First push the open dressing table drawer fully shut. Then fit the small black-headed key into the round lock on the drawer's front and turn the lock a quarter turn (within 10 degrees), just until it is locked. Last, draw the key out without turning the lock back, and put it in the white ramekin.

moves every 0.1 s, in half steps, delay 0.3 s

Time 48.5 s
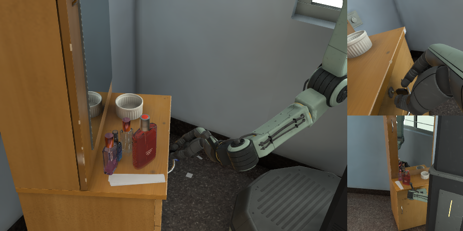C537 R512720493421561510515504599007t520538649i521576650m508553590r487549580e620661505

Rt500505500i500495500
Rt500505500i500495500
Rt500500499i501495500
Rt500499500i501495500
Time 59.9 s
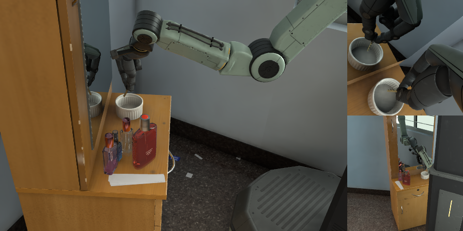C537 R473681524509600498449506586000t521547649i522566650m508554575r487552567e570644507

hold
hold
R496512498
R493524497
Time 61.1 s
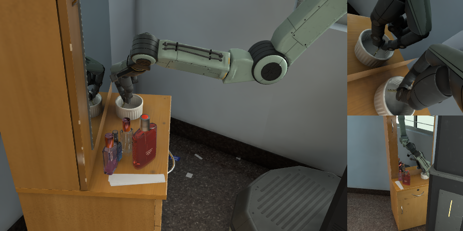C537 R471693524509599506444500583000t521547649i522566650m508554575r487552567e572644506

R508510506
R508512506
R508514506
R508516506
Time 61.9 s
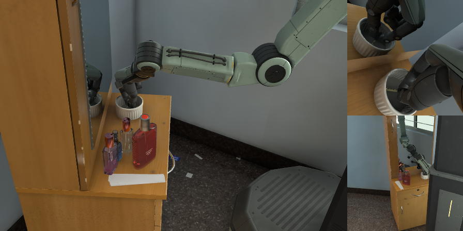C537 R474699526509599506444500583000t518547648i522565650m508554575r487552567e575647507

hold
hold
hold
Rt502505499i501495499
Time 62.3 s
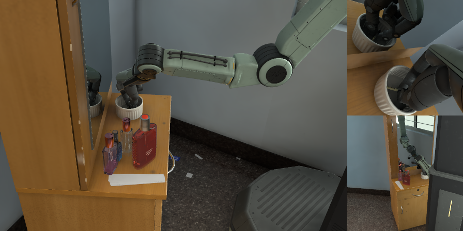C537 R475701526509599506444500583000t518546648i523565650m508554575r487552567e576647507

Rt500499500i500499500
Ri500501500
hold
Rt500500499i500501500
Rt500499500i500501500
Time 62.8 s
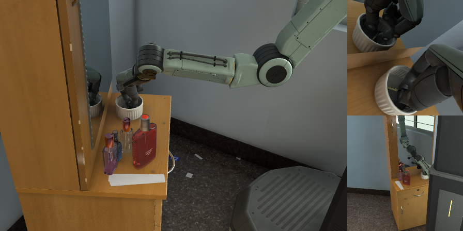C537 R475701526509599506444500583000t518546649i523566650m508554575r487552567e576647507

Rt500495500i499505500m500500501r500500501
Rt501493500i499507499m500500502r500498505
Rt501495500i499506500m500498508r500497508
Ri499504500m500499506r500497508
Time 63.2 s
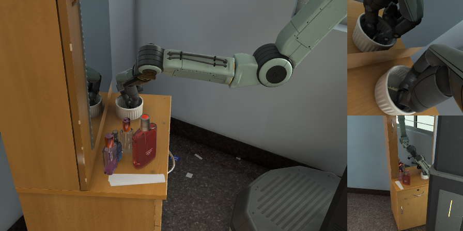C537 R475701526509599506444500583000t518544648i523567650m508554575r487552567e576647507

Ri499505501m500499509r500499507
Rt501497501i499505501m500500506
R500498500i499505501m500500506r500500503
R500494500t501496501i499506501
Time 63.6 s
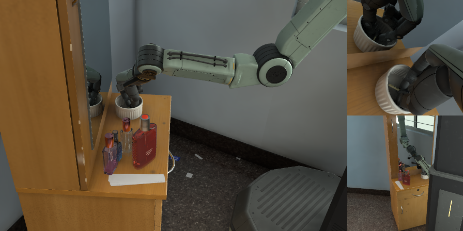C537 R475701526509599506444500583002t519540648i522571649m508552582r487549575e576647507

R500486500t500495501i498505501
R500476500i499505501
R500462500i499503501
R502450501t500501500i500499500
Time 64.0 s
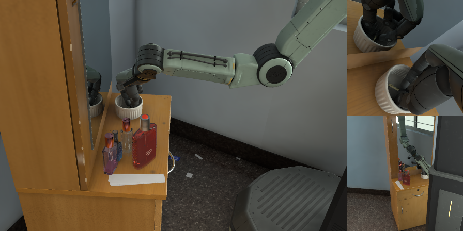C537 R475701526509599506444500583004t520540648i521573650m508552589r487548579e576647507

R504438502i500497500
R511428500
R524424499t500501500
R542426498
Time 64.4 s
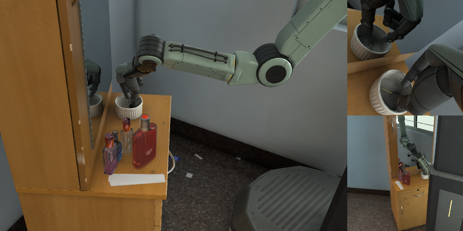C537 R475693526508599506444500583010t520536649i520577651m508553589r487548580e576647507

R553436499
R561450500
R548468499
R524488499
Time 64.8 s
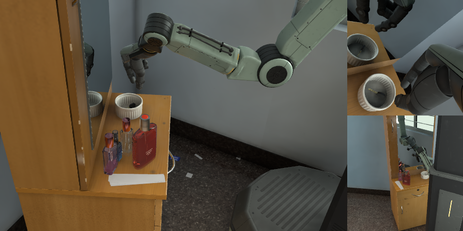C537 R480676526508600506444500583007t520538649i521574651m508553589r487548580e577648507

R504498500
hold
hold
hold
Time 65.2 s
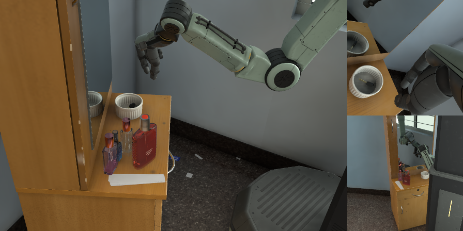C537 R490668526508600506444500583006t520538649i521574651m508553589r487548580e582651507

hold
hold
hold
hold
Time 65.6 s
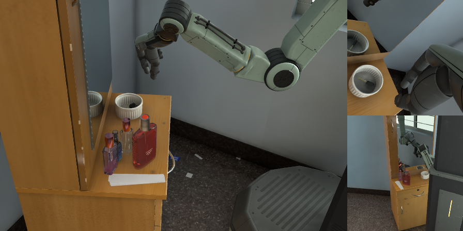C537 R490668526509599506444500583006t520538649i521574651m508553589r487548580e582650507

hold
hold
hold
hold
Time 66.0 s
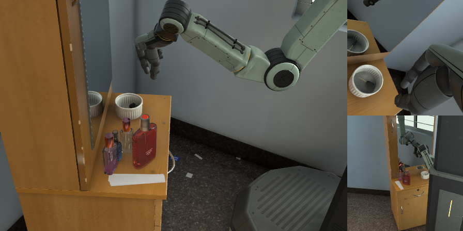C537 R490669526509599506444500583006t520538649i521574651m508553589r487548580e581650507

hold
hold
hold
hold
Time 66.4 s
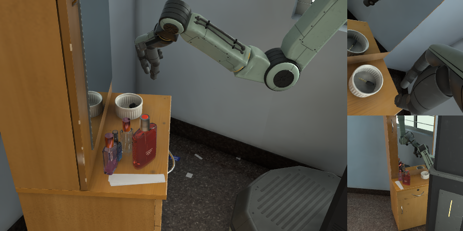C537 R490669526509599506444500583006t520538649i521574651m508553589r487548580e581650507

done
